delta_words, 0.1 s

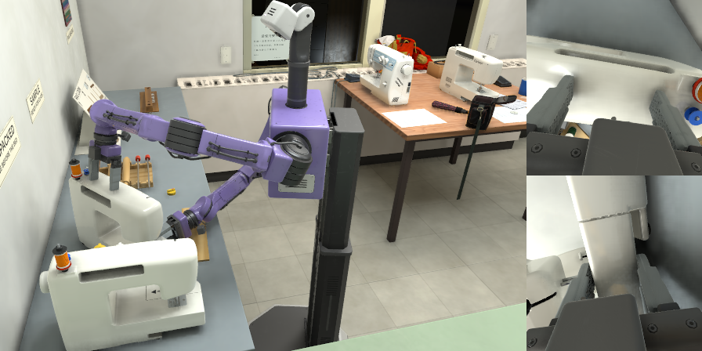R -341 919 1160, -72 21 -66, 13 98 17, 52. L -482 696 1179, -13 97 -20, -80 2 60, 93. Base. Camera 973, 1 49 87, 100 -2 0

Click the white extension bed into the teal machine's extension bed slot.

R left 2 down 2 near 1 open 15 L left 2 down 24 near 2 tipaway 2 tipleft 1 open 1 B500500500
